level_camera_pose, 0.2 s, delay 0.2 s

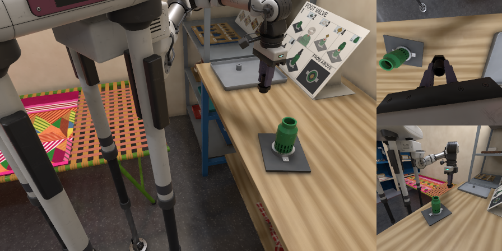R 234 445 793, 0 100 0, -35 0 93, 24. Base. Camera 621, -2 62 79, 100 4 0
R559611448500600500465500593024 B500500500

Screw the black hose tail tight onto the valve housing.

R566606422500600499426500567000
